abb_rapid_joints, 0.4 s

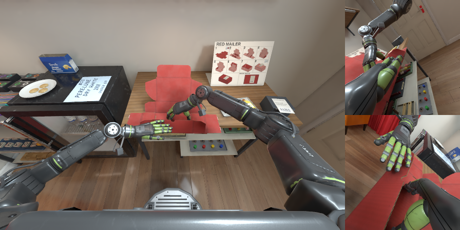R joints 64 26 -73 74 95 -61 -53, 514 -38 835, 2 3 -100, 0 100 3, 96, tips 16 -11 123, 21 106 124, 3 108 125, -12 107 122, -28 104 102. L joints 26 49 -50 105 100 -39 -57, 399 88 813, 9 -41 -91, -24 87 -42, 27, tips 55 -104 74, 26 -143 97, 4 -150 107, -17 -142 101, -42 -126 80. Torso joints 412. Base. Head 0 50. Camera 96 0 1377, 64 0 -77, 0 -100 0
T_ROB_R: MoveAbsJ [63.7,25.9,-73.0,73.9,95.4,-61.4,-53.5], vmax, fine, tool0;
T_ROB_R: g_MoveTo 96.0;
T_ROB_R: Set_thumb [16.2,-11.2,122.9];
T_ROB_R: Set_index [21.4,105.9,124.1];
T_ROB_R: Set_middle [3.2,107.6,124.8];
T_ROB_R: Set_ring [-12.3,106.6,121.7];
T_ROB_R: Set_little [-27.7,104.5,101.9];
T_ROB_L: MoveAbsJ [26.0,49.4,-49.6,105.3,99.8,-39.3,-56.8], vmax, fine, tool0;
T_ROB_L: g_MoveTo 27.3;
T_ROB_L: Set_thumb [55.3,-104.1,74.2];
T_ROB_L: Set_index [26.4,-143.1,96.5];
T_ROB_L: Set_middle [4.4,-149.6,106.8];
T_ROB_L: Set_ring [-17.3,-141.9,101.4];
T_ROB_L: Set_little [-41.5,-126.2,79.9];
Set_torso [412.0];
Set_base [0.0,0.0,0.0];
Set_head [0.1,50.0];

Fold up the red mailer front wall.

T_ROB_R: MoveAbsJ [62.6,25.3,-73.5,72.2,95.6,-61.5,-55.3], vmax, fine, tool0;
T_ROB_R: g_MoveTo 88.0;
T_ROB_R: Set_thumb [13.6,-7.3,123.3];
T_ROB_R: Set_index [21.4,106.2,124.2];
T_ROB_R: Set_middle [6.5,105.6,126.9];
T_ROB_R: Set_ring [-12.2,107.4,121.1];
T_ROB_R: Set_little [-27.7,104.4,102.0];
T_ROB_L: MoveAbsJ [9.8,51.6,-41.0,107.5,116.2,-37.9,-73.5], vmax, fine, tool0;
T_ROB_L: g_MoveTo 27.5;
T_ROB_L: Set_thumb [55.9,-103.6,73.9];
T_ROB_L: Set_index [26.5,-143.1,96.5];
T_ROB_L: Set_middle [4.4,-153.2,102.2];
T_ROB_L: Set_ring [-17.5,-144.5,96.9];
T_ROB_L: Set_little [-43.5,-125.2,81.5];
Set_base [-0.1,0.1,0.0];
